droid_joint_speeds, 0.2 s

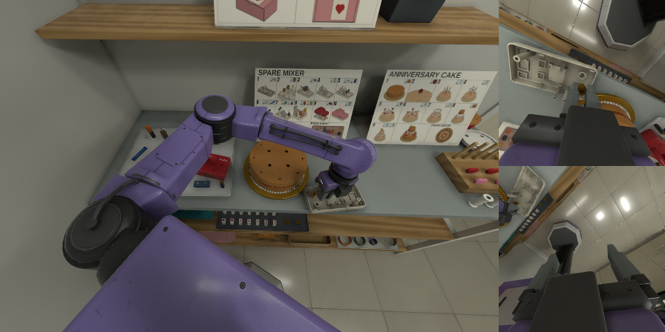R joints 163 74 57 118 8 -152 109, 341 -320 375, 0 0 -100, 0 -100 0, 94. L joints 91 12 83 90 -58 -100 -27, 458 -40 90, 0 0 -100, -70 71 0, 16. Torso joints 780. Base. Head 31 55. Camera 112 36 625, 49 30 -82, 52 -86 0

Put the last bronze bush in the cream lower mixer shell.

[0.01, 0.01, -0.01, 0.00, 0.01, -0.01, 0.00, 0.00, -0.23, -0.02, -0.03, -0.07, -0.27, 0.11, -0.07, 1.00, -0.001, 0.000, 0.000, 0.00, 0.00, 0.00]
